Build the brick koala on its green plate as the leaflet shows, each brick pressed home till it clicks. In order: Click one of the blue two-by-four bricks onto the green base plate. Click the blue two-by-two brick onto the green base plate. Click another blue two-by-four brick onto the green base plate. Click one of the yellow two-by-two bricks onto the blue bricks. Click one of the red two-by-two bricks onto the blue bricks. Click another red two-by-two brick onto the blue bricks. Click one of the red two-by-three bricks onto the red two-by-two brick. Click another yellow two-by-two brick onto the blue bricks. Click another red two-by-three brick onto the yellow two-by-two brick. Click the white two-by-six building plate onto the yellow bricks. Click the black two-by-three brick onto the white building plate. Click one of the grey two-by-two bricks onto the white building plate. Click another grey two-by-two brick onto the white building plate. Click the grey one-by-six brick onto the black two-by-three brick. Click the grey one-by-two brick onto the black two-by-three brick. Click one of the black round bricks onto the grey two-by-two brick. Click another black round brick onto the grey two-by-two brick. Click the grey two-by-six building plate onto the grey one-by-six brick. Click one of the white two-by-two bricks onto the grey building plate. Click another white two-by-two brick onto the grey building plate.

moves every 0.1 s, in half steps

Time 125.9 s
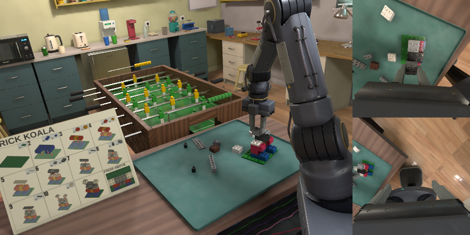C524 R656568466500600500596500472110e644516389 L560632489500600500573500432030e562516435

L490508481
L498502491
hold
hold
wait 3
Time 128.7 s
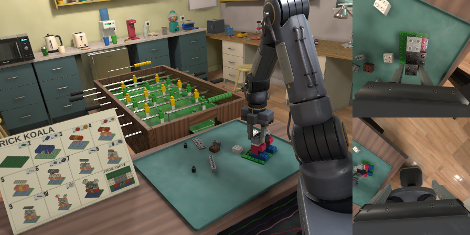C524 R656568467500600500596500472110e644516389 L559640488500600500573500432040e564519441

L501496496
hold
hold
hold
L500478498
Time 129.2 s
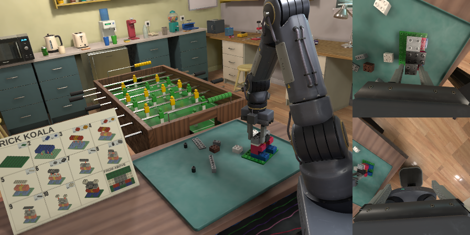C524 R656568466500600500596500472110e644516389 L559640488500600500573500432040e564518441

L497458497500498500500
L471456494502488500500
L441470489500478500500
L427488488500470500500
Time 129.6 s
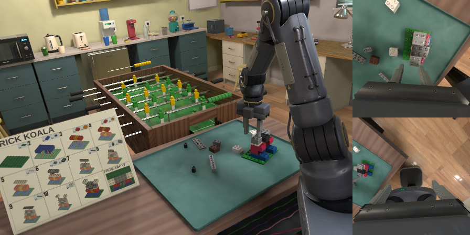C524 R656568466500600500596500472110e644516389 L553632487500600500578500438040e560516434

L428500490500466500500
L429506488500462500500
L431508487500462500500
L429512487500462502500
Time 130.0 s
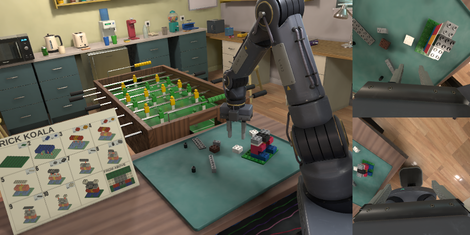C524 R656568467500600500596500472110e644516389 L538633485501600500592499460040e557518435

L433516487500464502500
L435524488500464500500
L439532489502462500500
L443540490502464502500
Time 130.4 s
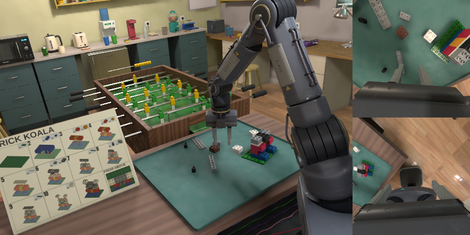C524 R656568467500600500596500472110e644516389 L524639483501600500599499486040e555521442

L449544491500468502500e490532553
L462540494500478500500
L473534494500488500500
L487518495
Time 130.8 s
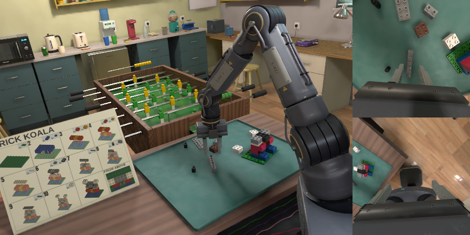C524 R656569467500600500596500472110e645516389 L516647482500600500600500503040e552527451

hold
hold
L502498498
hold
hold
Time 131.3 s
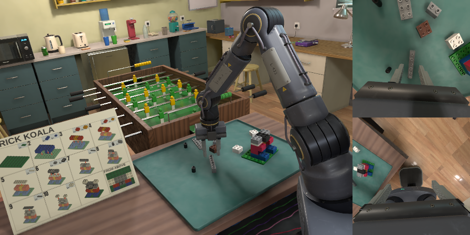C524 R656568466500600500596500472110e645516389 L515648482500600500600500503040e552528451

hold
hold
L502516492500500500492
L501534486
L501542488
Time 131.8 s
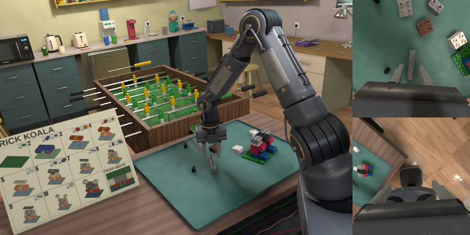C524 R656568466500600500596500472110e644516389 L515652481500600500600500503040e551529453

L502536492
L501522496
hold
L500498498
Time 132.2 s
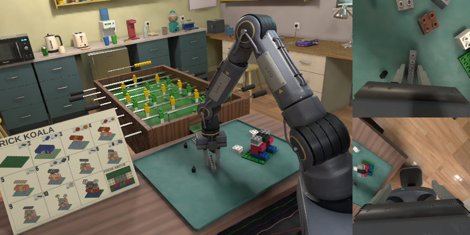C524 R656568466500600500596500472110e645516389 L515657480500600500600500503032e549532456

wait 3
L500498498502502500468
hold
L502498498500500500500
L502498498
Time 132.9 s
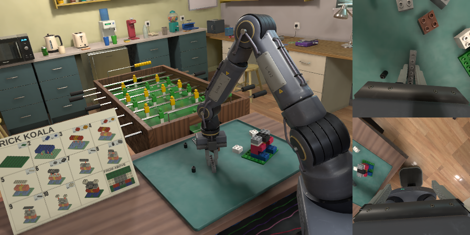C524 R656568466500600500596500472110e644516389 L515657480500600500600500502015e548532456

hold
hold
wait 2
L502478498
L508456500500502500500
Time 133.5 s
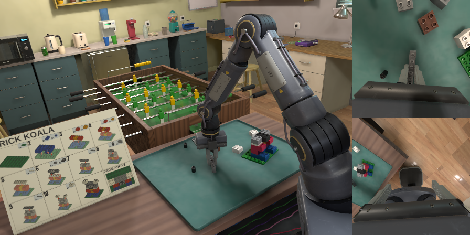C524 R656569466500600500596500472110e644516389 L515657480500600500600500503014e549531455

L531442507500512500500
L556442514500524500500
L569446519500532500500
L570454517500534500500
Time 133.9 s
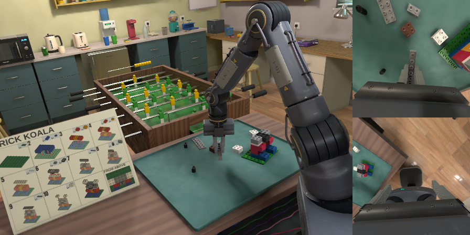C524 R656568466500600500596500472110e644516389 L524644483500600500599500488014e555524447

L568458517500536500500
L568456519500536500500
L568456519500536500500
L570458517500536500500
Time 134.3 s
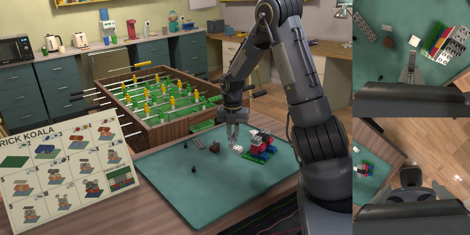C524 R656568466500600500596500472110e644516389 L538636488500600500593500462014e559519439

L572464518500536498500
L575470521500538498500e517492489
L575482523500536500500
L575494521500532500500
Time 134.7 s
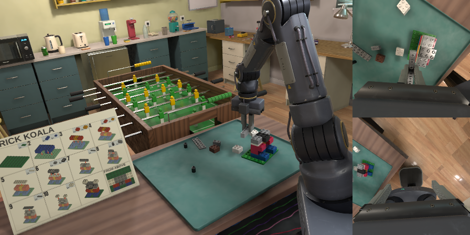C524 R656568466500600500596500472110e644516389 L553630492500600500580500439014e562517436

L562504516500520500500
L547508510500510500500
L523506505
hold
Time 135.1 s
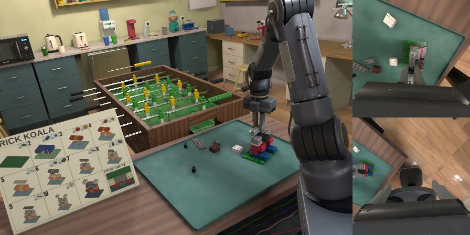C524 R656569466500600500596500472110e644516389 L563631495500600500573500432014e566517439

hold
hold
hold
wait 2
L502506498
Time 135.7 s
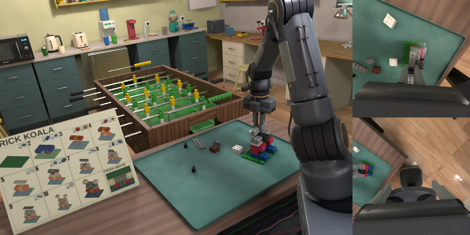C524 R656568466500600500596500472110e644516389 L563631495500600500573500432014e566518439

L502514498
L501512496
L501506496
L500502498
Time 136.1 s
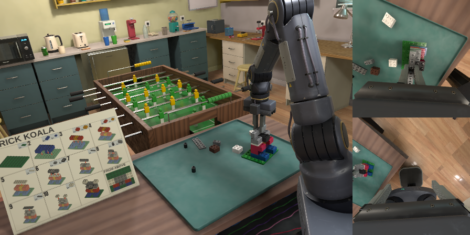C524 R656569467500600500596500472110e644516389 L563634495500600500574500432014e567518441

L502502498
L502508498
L500514498
L500516498
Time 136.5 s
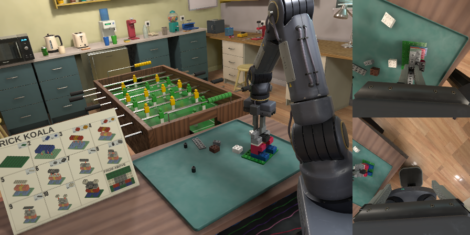C524 R656568466500600500596500472110e644516389 L563635495500600500573500432014e567519442

L500516498
L500518498
hold
hold
L501508496500500500534
